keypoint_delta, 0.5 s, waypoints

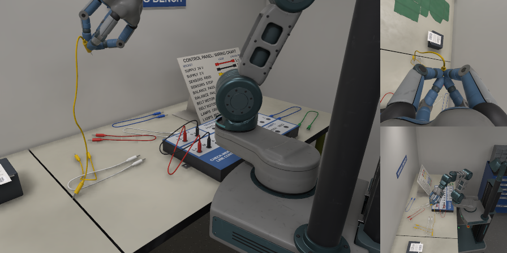R -234 99 727, -68 73 3, -14 -16 98, 5, tips 0 -15 155, 12 0 155, 0 9 153, -8 0 153. Base. Camera 1317, 0 41 91, 100 0 0

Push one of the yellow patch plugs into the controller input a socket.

R499469530469468528490486516t500523485i466500472m500470476r530500476 B500500500
